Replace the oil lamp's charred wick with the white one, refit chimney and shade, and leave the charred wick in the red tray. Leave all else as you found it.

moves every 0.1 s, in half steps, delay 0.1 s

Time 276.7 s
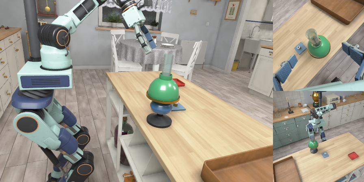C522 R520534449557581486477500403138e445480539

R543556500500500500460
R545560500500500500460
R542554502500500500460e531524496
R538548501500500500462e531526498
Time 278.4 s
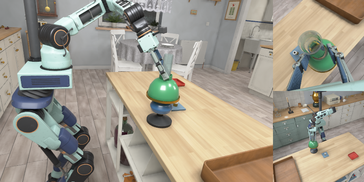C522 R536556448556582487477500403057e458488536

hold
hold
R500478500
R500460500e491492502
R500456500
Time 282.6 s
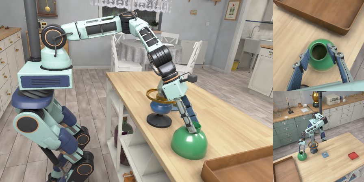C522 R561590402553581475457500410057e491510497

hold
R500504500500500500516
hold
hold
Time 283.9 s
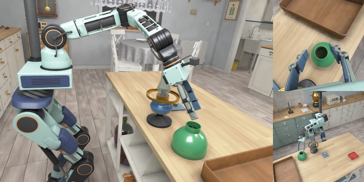C522 R559569404554581477460500408073e485496500

R476398532500492500500e465444522
R471400537500492500500e461446525
R466404543500492500500e456448531
R460408550500492500500e451450534
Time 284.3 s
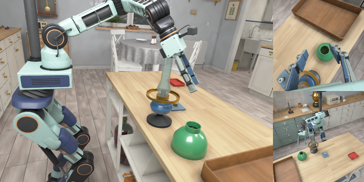C522 R553547411555581479465500406073e477485506

R457414555502492500500e448454539
R452420560502492500500e443458542
R447430568500490502500e438466550
R442438575500490502500e435472555
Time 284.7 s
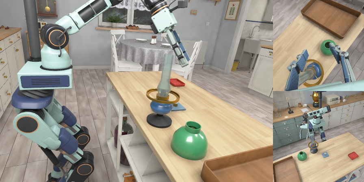C522 R543529423556581483471500404073e464476516

R439452580500492500500e432482563
R438466582500494500500e431494567
R440492585500494500500e434510569
R444514581502494502500e439518566
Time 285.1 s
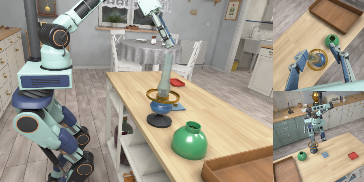C522 R530519440558580485476500403073e449474531

R463530558502494502500e459518547
R484536532
R498526510
R501510504
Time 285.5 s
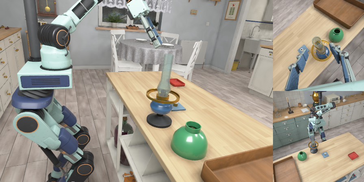C522 R523525451558581488479500402073e443477538

hold
hold
R515520497500500500485
R530542493
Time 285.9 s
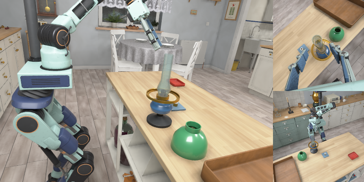C522 R524527451558581488479500402073e444477537

R540556491
R540556491
R534550492e532518492
R530542493
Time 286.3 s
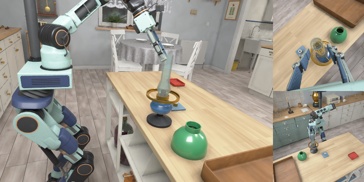C522 R533539449557581488479500402058e451480535

R521530496
R515518497
R506508499
hold
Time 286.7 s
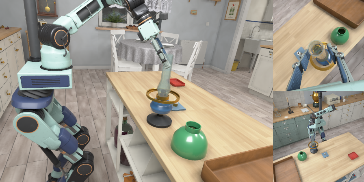C522 R536544448557581488479500402058e454482534

hold
R500500500500500500473
hold
hold
hold
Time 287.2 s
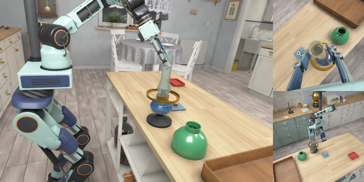C522 R536544448557581488479500402043e454482534

hold
hold
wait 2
R500482500
R500464500
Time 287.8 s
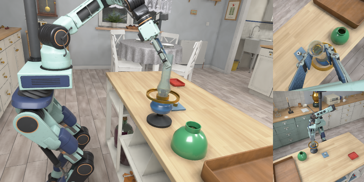C522 R536543448557581488479500402040e453481534

R498462500
R500472500
R500484500
hold
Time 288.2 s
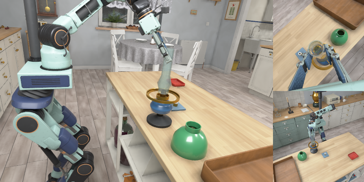C522 R536536448557581488479500402040e452479533

hold
hold
R508470499e505500497
R520444500500498500500e506494489
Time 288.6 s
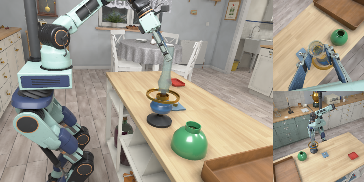C522 R537534448558581488479500402040e452479533

R549444499e521494475
R578464496e539502466
R598494496500498498500e552514463
R600522496e557526464
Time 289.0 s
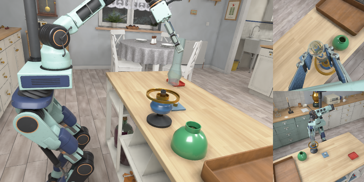C522 R551526448557582489480500402040e460480526

R596544495e554534469
R588562498498498498500e552540473
R576576498e549546478
R564586497500498498500e542548483
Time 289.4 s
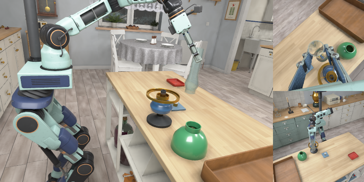C522 R571538447557581489482500402040e472488520

R551594497500498498500e537548486
R541600497e532550492
R527604499e525550498
R516604499500498498500e520548500
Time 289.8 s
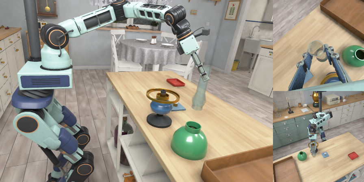C522 R580559447558581490483500402040e479499518

R508588499e516542501
R502570498
R498546498
R498528500
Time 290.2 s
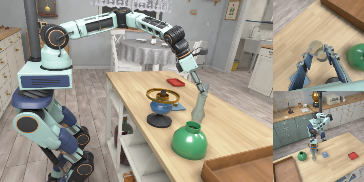C522 R581575447558581491484501401040e482506517

R498512500
hold
R498504500500500502500
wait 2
R500504500500500502515
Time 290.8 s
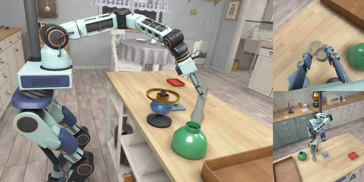C522 R581576447559580491484500401040e482506518

hold
hold
hold
hold
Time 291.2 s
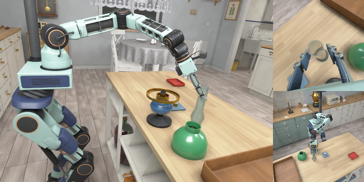C522 R581577447558581490484500401055e482507517

hold
hold
R479474504
R456446506e473466526
R433432510
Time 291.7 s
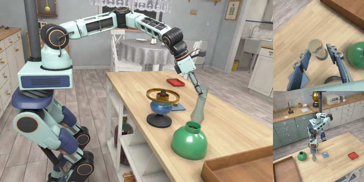C522 R577571447558581490484500401055e479503520

R417442509500502498500
R401454508498502498500e441450546
R393468507498502498500e441462546
R389482506500504498500e441466544
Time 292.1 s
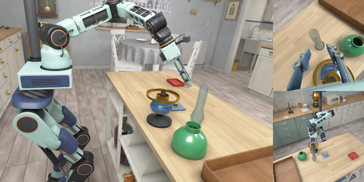C522 R556561449560579489482500402055e467492530

R389492506500504500500e442470538
R391504504500502500500e447478535
R400516504500502500500e456486529
R429526501500502500500
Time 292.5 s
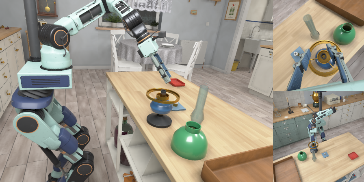C522 R533561450561578488480500402055e455487537

R460530499
R482522497
R494508499
hold
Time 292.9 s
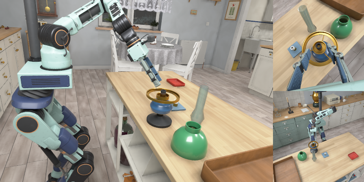C522 R528565450561578488480500402055e455488538

hold
R515518497500500500487
R529534495
R532540494e532530494
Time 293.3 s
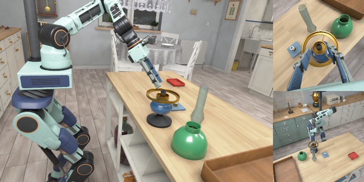C522 R531569449561578488480500402049e457489537

R525534494
R521526498
R514518499
R506508499
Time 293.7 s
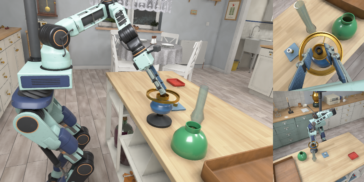C522 R536575449561578488480500402042e462494535

hold
hold
R500500500500502500473
hold
R500500500
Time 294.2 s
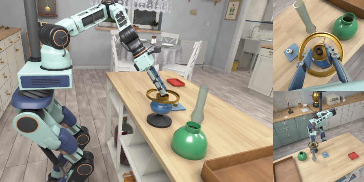C522 R536575449561578487479500402039e462494536

hold
hold
hold
hold
R500500500500498500490
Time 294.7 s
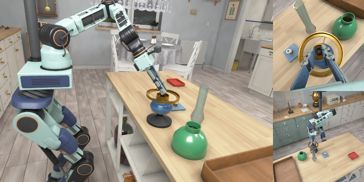C522 R536575448561578487479500402022e462494536

hold
R500500500500500500500
hold
hold
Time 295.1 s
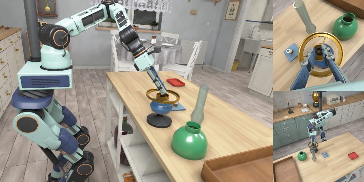C522 R536575449561578487480500402022e462494535

hold
R500480500
R500460500e486480501
R500456500e486480501
R500468500
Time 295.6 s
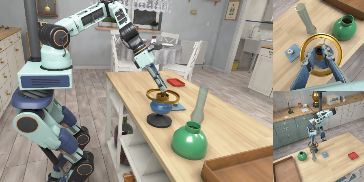C522 R536569448561578487479500402022e460491536

R500482500
hold
hold
hold
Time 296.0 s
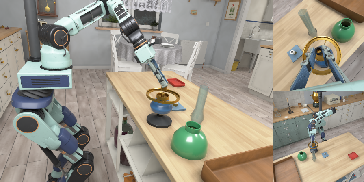C522 R536566449561578487480500402022e459489535

R507478520500496500500
R514458543500494500500
R524462571500490498500e455494532
R532476593500488498500e452506540
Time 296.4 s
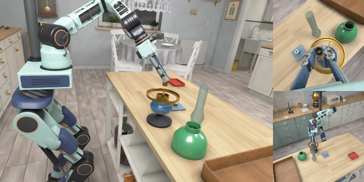C522 R539560457562578490484500401022e453487539

R535490606500486498500e452512540
R533498606500484498500e457512535
R533506606500484498500e464514530
R533510606500484498500e469514525
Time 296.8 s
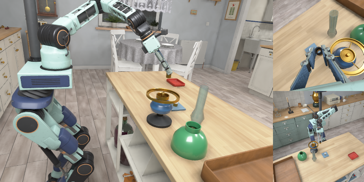C522 R546559480563577497494500400022e443490547

R533512608501482496500e474516522
R534514604503482496500e478518520
R534516604502482498500e485520518
R534518604500482498500e487520516
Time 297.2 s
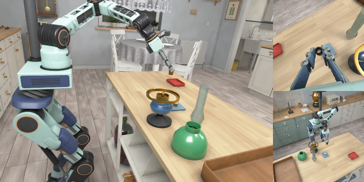C522 R553562503564576505507501400022e439494551

R532520603501482496500e491524515
R532522605503480496500e496524511
R532524603503480496500e500524510
R534526604500482498500e504526509
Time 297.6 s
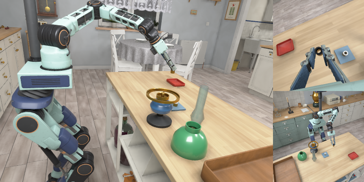C522 R560567526564575515521501402022e437500554

R532526601500482498500e507528507
R532528601501482496500e511530506
R533530600503482496500e513530504
R533534600503482496500e518534503
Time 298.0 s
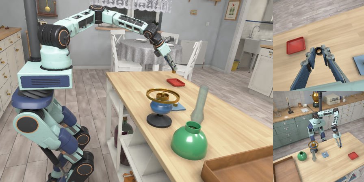C522 R567573548563574523534501406022e440506555

R531538599501484496500e520538502
R531538597501484496500e522540500
R531542597500484498500e531544496
R532546593502486498500e534544492
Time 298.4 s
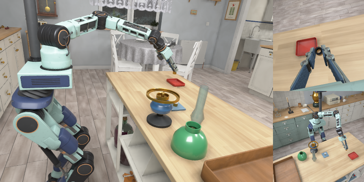C522 R574582570561573531545500411022e445515555

R529554587503486496500e534548490
R525558576503486496500e535552488
R517554550500490498500
R510542524500494498500
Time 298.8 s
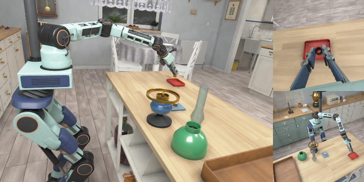C522 R579594586558573537553500415022e452525553

R505522507
R502508500
hold
hold
hold
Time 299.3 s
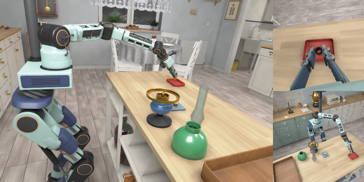C522 R579597587558572538554500416022e453527552

hold
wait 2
R504516509
R509532520
R507540516
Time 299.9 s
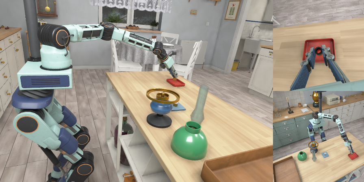C522 R580600589558572537554500416022e455529552

R503534507
R500526500e502522498
R500518500
R498510502
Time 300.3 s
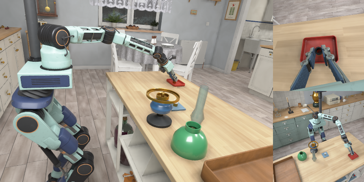C522 R581606590558572537554500416022e456534551

hold
hold
R500504500500500502517
hold
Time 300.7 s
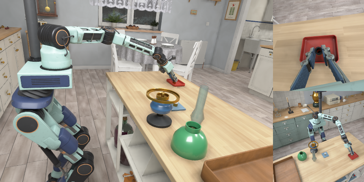C522 R581606590559572537554500416023e456534551

R500502500500500500500
hold
hold
hold
R484482487500502500516
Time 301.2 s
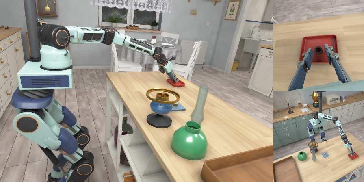C522 R581607590558572537554500416039e455534551

R469462470
R461454446500506502500e457454525
R463460422499510504500e458458521
R466468408497512506500e465458514
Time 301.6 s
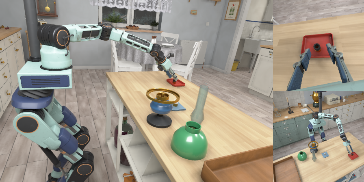C522 R574599581559572536551500414055e447525556

R469472405497512506500e476462508
R472476399497514506500e481468505
R474478400497514506500e486468501
R476482400497516506500e492472499
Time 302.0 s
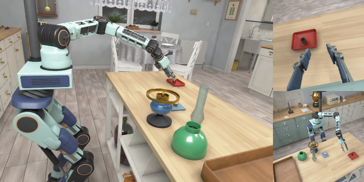C522 R568593561560574529543501410055e442517557

R476484398497516506500e496476497
R478486398497516506500e503478494
R478486396497516506500e508478491
R480490399499514506500e512482490
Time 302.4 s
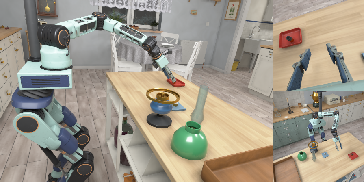C522 R563590539560577521532501405055e442512556

R480492397499516506500e516484489
R482494397497516506500e521486486
R482496399497514506500e525490484
R485500396497514504500e532492479
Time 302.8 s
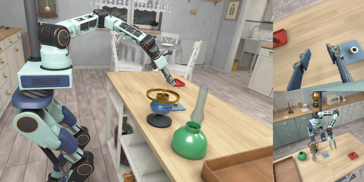C522 R559588517560579514521501402055e447509553

R486504398497514504500e537494476
R489514402499512504500e541506477
R494522411499510504500e543514477
R499528437497508504500e534518482
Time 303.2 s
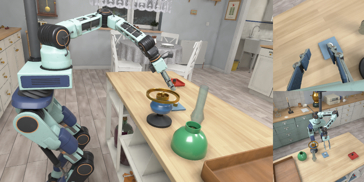C522 R556590495559581508512501401055e456510548

R504528466498506502500e523518488
R504518487
hold
hold
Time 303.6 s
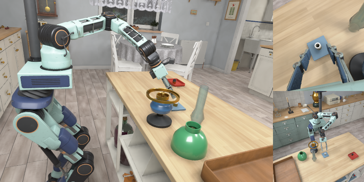C522 R557595488558581505509500400055e459512546

hold
hold
R513518506500500500487
R526534511
R531540508e520532491
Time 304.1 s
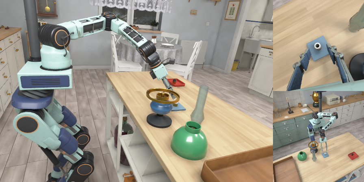C522 R558597489558582505509500400054e460515546

R528536503e518532493
R520530502
R514520501
R506510499
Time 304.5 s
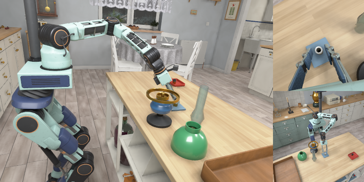C522 R564604490558582505509500400042e463520544

R502502500
R500500500
R500500500500500500473
hold
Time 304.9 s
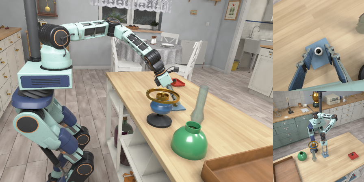C522 R564605490558581505509500400040e464520544

hold
hold
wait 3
R500500500500500500490
hold
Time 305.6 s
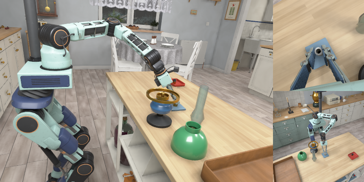C522 R564605490558581505509500400023e464520544

hold
hold
hold
R500480500
R500460500e494478501
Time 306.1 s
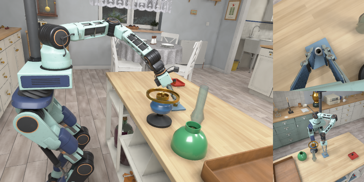C522 R565604490558581505509500400023e463519544

R500456500e491476502
R500468502e494482501
R502482500
R500494500
